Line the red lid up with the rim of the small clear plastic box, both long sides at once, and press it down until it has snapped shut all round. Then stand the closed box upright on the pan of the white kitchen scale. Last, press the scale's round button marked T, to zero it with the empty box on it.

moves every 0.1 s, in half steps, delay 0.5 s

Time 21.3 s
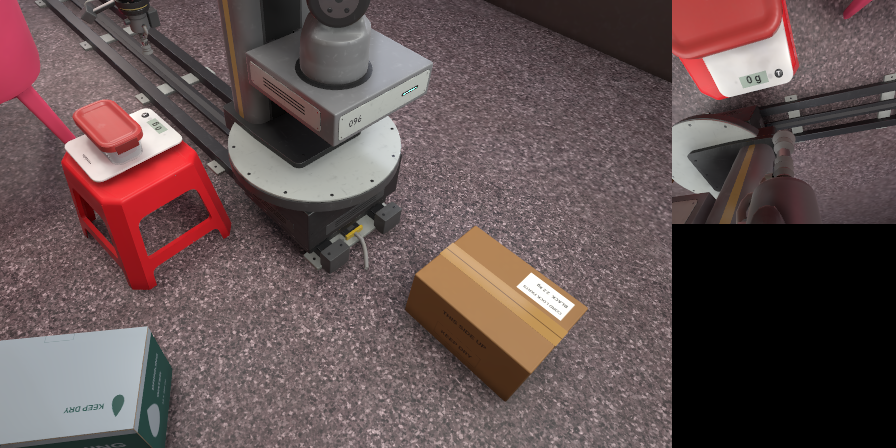C551 R400645491500600500431500572040e452530466

hold
hold
hold
hold
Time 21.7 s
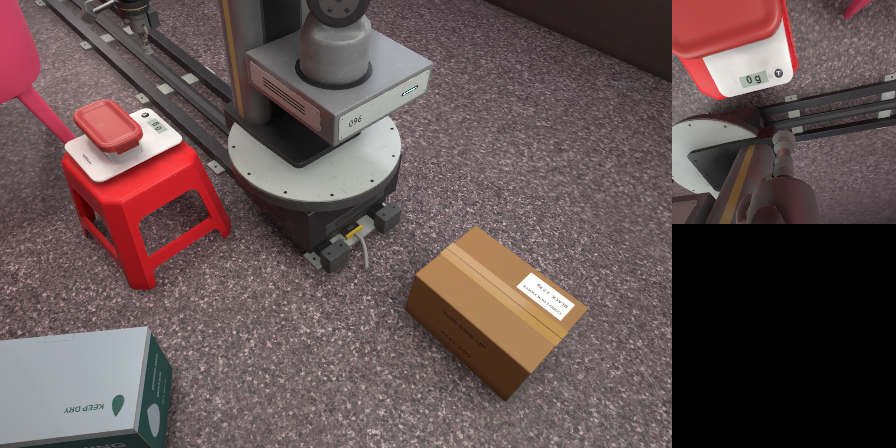C551 R400645491500600500431500572040e452530466

hold
hold
hold
hold
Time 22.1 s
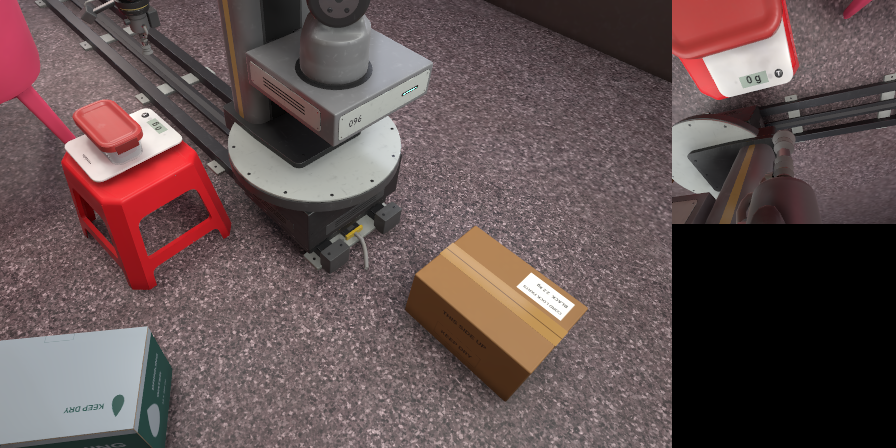C551 R400645491500600500431500572040e452530466

done
